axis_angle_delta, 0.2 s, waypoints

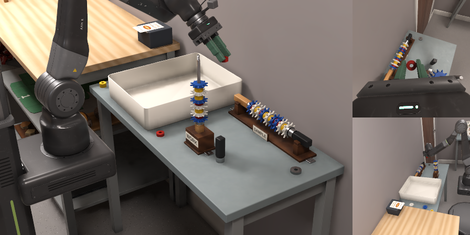R 555 -147 293, 32 -59 -74, -89 -46 -1, 27. Base. Camera -380 -1478 979, 43 76 -49, 86 -51 -4

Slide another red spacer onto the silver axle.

position: -3.3 -0.3 4.1; rotation: 0.22 0.26 -0.94 1.6; gripper: 1.7
base: 0.0 0.0 0.0
